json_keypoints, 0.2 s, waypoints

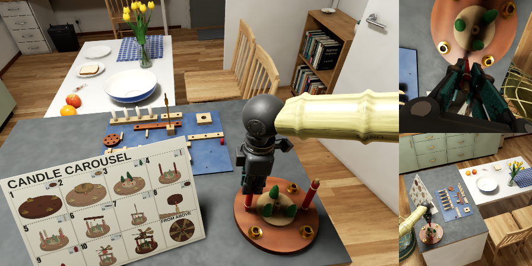R 526 -359 152, 0 0 -100, -100 9 0, 14. Base. Camera 158 -214 698, 73 -3 -69, -8 -100 -4
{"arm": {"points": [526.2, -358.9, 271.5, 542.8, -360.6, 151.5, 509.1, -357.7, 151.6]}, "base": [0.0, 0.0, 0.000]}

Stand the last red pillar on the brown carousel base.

{"arm": {"points": [526.2, -359.7, 266.1, 541.0, -361.1, 146.1, 511.2, -358.5, 146.2]}}
